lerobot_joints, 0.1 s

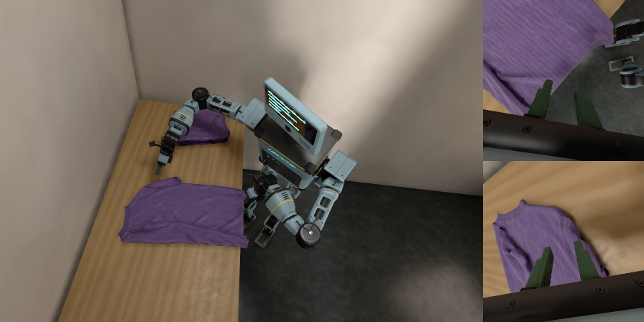R joints 78 82 -65 103 70 -51 -100, 528 -500 119, 53 0 -85, -69 -58 -43, 32. L joints 104 16 -93 130 65 -85 -3, 319 -18 122, 16 -20 -97, -87 42 -23, 34. Torso joints 427. Base. Camera 1033 241 1436, -54 -28 -80, -63 76 16
{"right_j1.pos": 78.4, "right_j2.pos": 82.1, "right_j3.pos": -64.7, "right_j4.pos": 103.0, "right_j5.pos": 69.6, "right_j6.pos": -51.4, "right_j7.pos": -99.8, "right_grip.pos": 30, "left_j1.pos": 104.4, "left_j2.pos": 16.3, "left_j3.pos": -93.3, "left_j4.pos": 129.6, "left_j5.pos": 65.5, "left_j6.pos": -84.8, "left_j7.pos": -2.8, "left_grip.pos": 31, "t1.pos": 426.8, "forward.pos": 0.0, "left.pos": 0.0, "turn_left.pos": 0.0}

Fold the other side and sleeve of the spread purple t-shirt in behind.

{"right_j1.pos": 78.2, "right_j2.pos": 81.7, "right_j3.pos": -64.8, "right_j4.pos": 103.0, "right_j5.pos": 67.9, "right_j6.pos": -51.7, "right_j7.pos": -98.0, "right_grip.pos": 38, "left_j1.pos": 102.9, "left_j2.pos": 13.0, "left_j3.pos": -92.6, "left_j4.pos": 129.0, "left_j5.pos": 64.5, "left_j6.pos": -86.8, "left_j7.pos": 6.0, "left_grip.pos": 31, "t1.pos": 426.8, "forward.pos": -0.2, "left.pos": -0.2, "turn_left.pos": 0.0}
